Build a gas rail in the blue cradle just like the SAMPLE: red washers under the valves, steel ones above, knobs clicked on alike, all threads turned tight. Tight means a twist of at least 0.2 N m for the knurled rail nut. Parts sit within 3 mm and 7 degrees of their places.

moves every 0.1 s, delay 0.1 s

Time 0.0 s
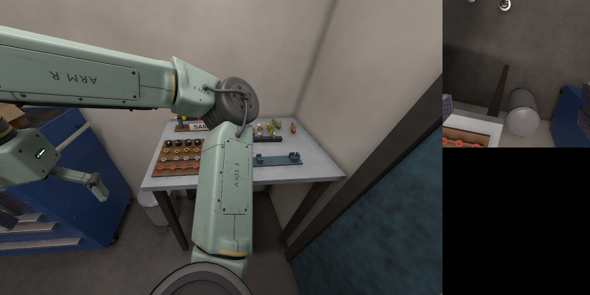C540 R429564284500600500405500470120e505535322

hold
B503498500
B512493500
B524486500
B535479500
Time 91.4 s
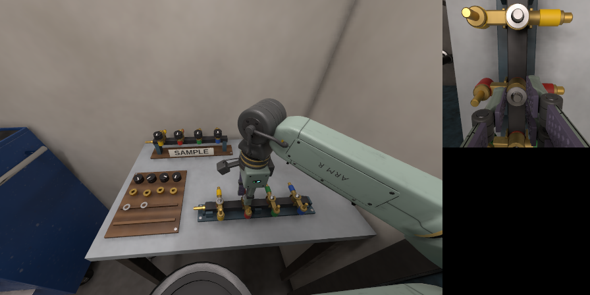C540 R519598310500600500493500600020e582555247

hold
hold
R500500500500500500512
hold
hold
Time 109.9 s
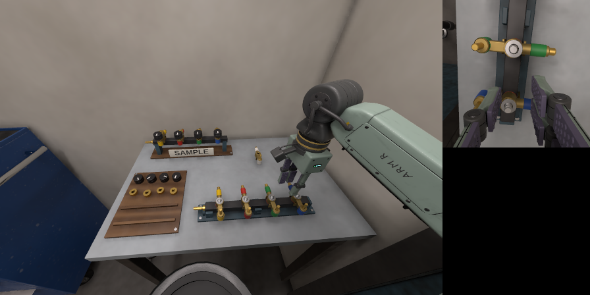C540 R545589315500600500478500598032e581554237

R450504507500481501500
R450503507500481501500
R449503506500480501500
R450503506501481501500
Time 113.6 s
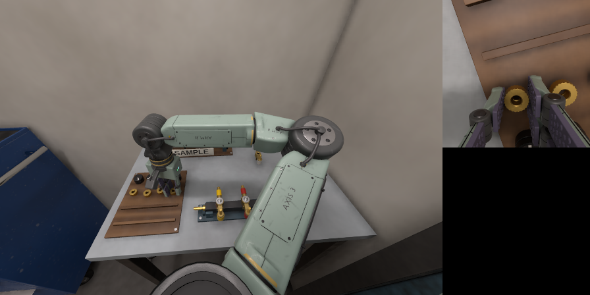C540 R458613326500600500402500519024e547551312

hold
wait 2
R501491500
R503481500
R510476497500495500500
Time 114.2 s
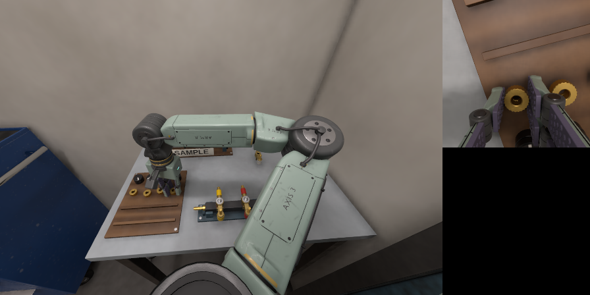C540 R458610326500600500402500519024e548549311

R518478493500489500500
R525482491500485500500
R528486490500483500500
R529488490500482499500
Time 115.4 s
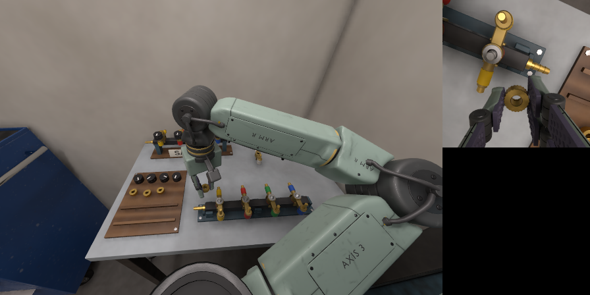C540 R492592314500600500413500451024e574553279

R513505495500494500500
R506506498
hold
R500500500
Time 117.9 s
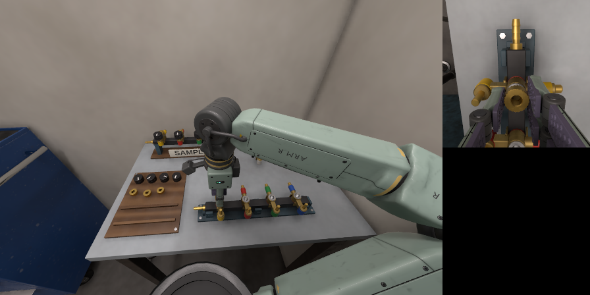C540 R499596309499600500515500599024e576545263

R500502500499556500500e500500500
R500502500499557500500e500499500
R500502500499557500500e500501501
R500502500499557500500e501503502
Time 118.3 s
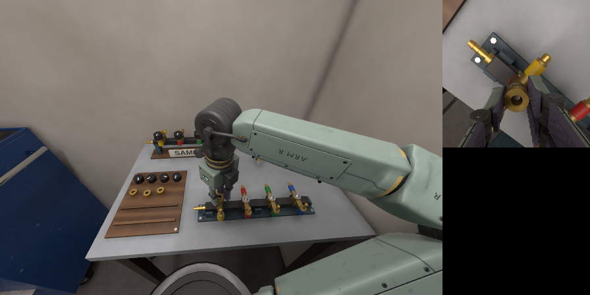C540 R499596309499600500577500564024e576545262

R500502500499557500500e500501501
R500502500499556500500e500502502
R500501500500554500500e499498498
R500501500500533500500
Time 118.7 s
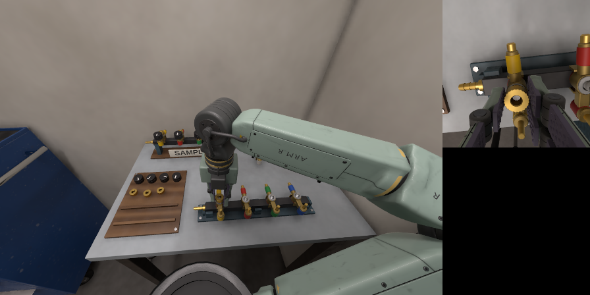C540 R499596309500600500597500476024e576545262

R500501500500513500500
hold
hold
R500501500500477500510
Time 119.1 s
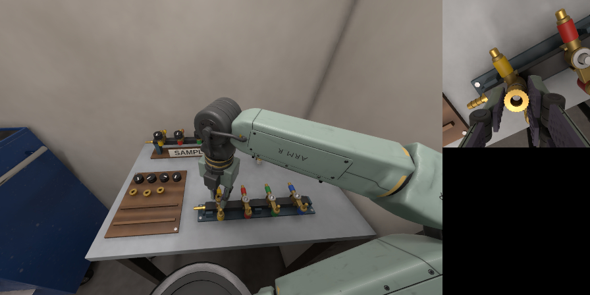C540 R499596309500600500590501457024e576544262

R500501500500454500507
R500501500500444500500
R500500500500444500500e503521516
R500500500500444500500e500504504
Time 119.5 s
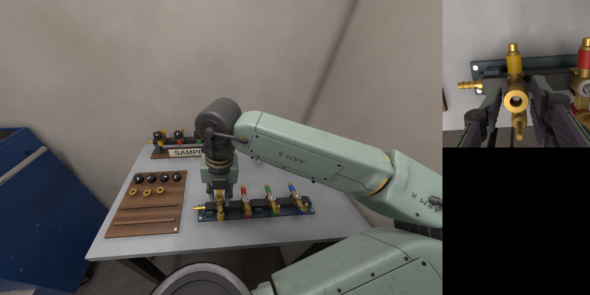C540 R499596309499600500598501520031e578556270

R500500500500444500500e499495498
R500500500500445500500e500497499
R500500500501443500500e500503502
R500501500501443500500e500502501
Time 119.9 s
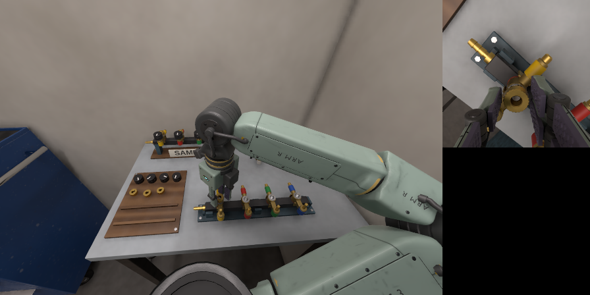C540 R499596309500600499552501585031e578556270

R500500500500443500500e500499500
R500500500500443500500e499498500
R500500500500444500500e500501501
R500500500500444500500e500498499
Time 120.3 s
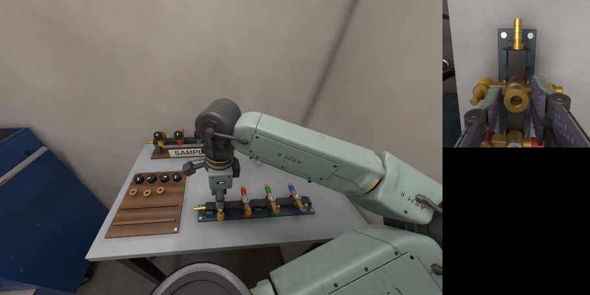C540 R499596309500600500471500596031e578556270

R500500500500443500500e500500500
R500500500500444500500e501503502
R500500500500444500500e500501501
R500500500500444500500e500496498
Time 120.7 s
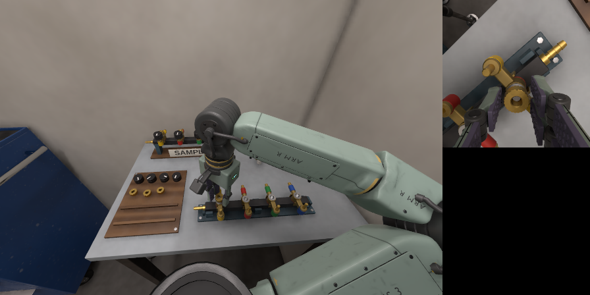C540 R499596309500600500409500542031e578556270

R500500500500445500500e501498498
R500500500500444500500e501503502
R500500500500451500489e500501501
R500500500500490500500e498486490
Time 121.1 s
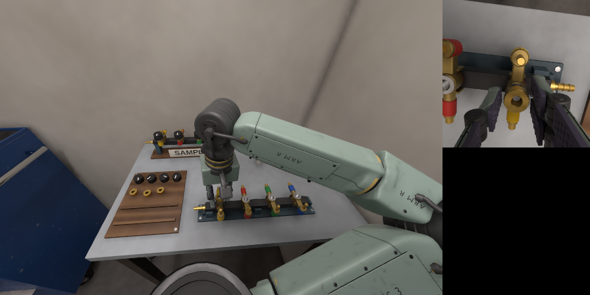C540 R499596309500600500407500462031e578556270

R500500500500532500500
R500500500500553500500
R500500500500557500500e495478484
R500500500500556500500e498492494
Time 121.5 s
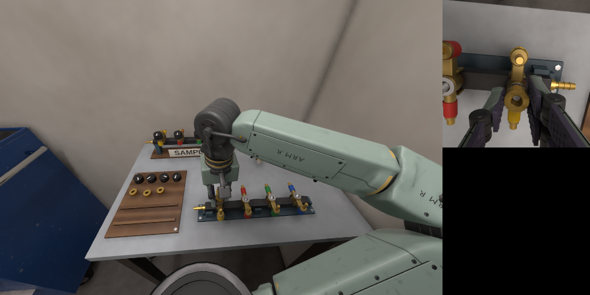C540 R499596309500600500400500506024e576545263

R500500500500555500500e501502501
R500500500500557500500e501502501
R500500500500556500500e501502500
R500499500500556500500e499499499
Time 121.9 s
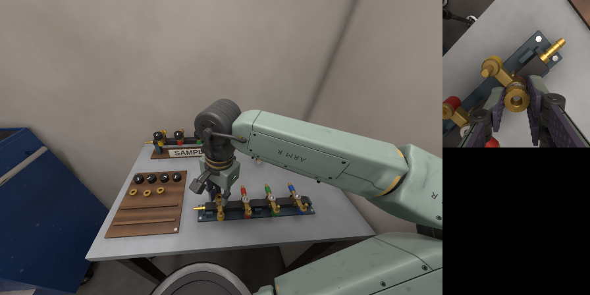C540 R499597309500600500430500571024e576545263

R500499500500556500500e500500500
R500499500500556500500e499499500
R500499500499556500500e500500501
R500499501500556500500e500502502
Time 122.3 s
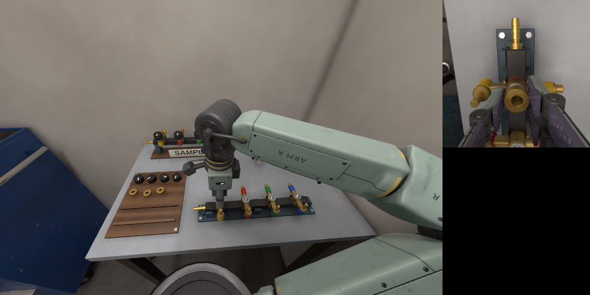C540 R499597309500600500516500599024e576545262

R500499501500555500500e500500501
R500499501500556500500e500501501
R500499501500557500500e499498499
R500499501500556500500e500500500
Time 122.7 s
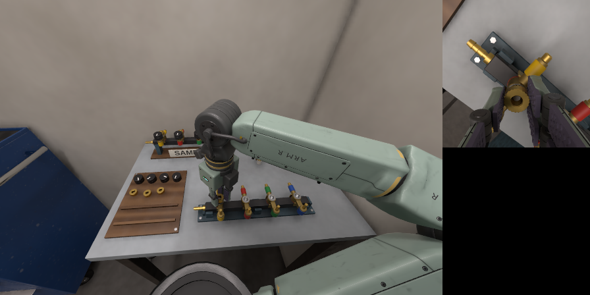C540 R499597309500600500584500555024e576545263

R500499501500556500500e500499500
R500499501500555500500e500499500
R500499500500548500510e501506505
R501499500500511500507e505522515
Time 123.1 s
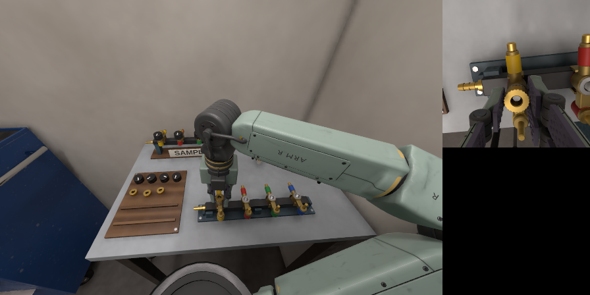C540 R499597309500600500597500476024e577546263

R501499500500468500500
R500500500500448500500e503523517
R499500500500445500500e500507507
R500500500500444500500e499498500
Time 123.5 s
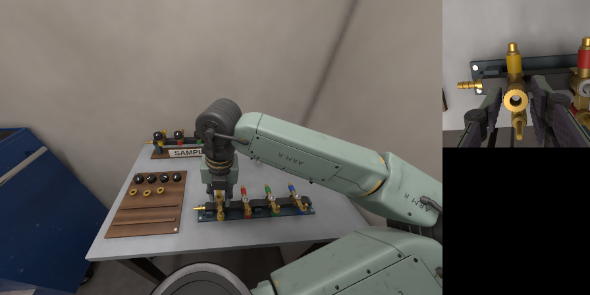C540 R499596309499600500598501520031e578555270

R500501500500444500500e500500500
R500500500500445500500e500502502
R500500500500444500500e500501501
R500500500501444500500e500498498
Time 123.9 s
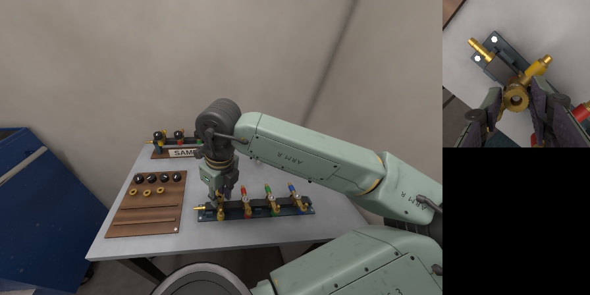C540 R499596309499600500551501586031e578556270

R500500500501444500500e500498498
R500500500500444500500e500502502
R500500500500443500500e500501501
R500500500500443500500e500500501
